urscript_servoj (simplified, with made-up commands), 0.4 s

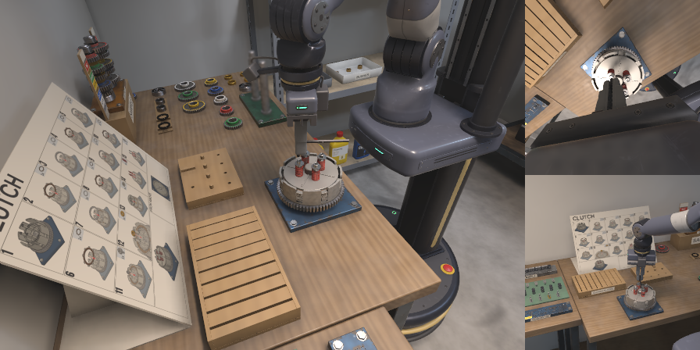R joints -26 26 91 0 63 47, 438 184 1018, 0 1 -100, -37 -93 -1, 4. Torso joints 525. Base. Camera 635 631 1344, -20 -75 -63, -95 31 -8
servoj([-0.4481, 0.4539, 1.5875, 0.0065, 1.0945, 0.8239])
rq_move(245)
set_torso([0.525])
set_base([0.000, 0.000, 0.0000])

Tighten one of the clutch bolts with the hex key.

servoj([-0.4512, 0.4560, 1.5904, 0.0022, 1.0895, -0.1398])
rq_move(254)
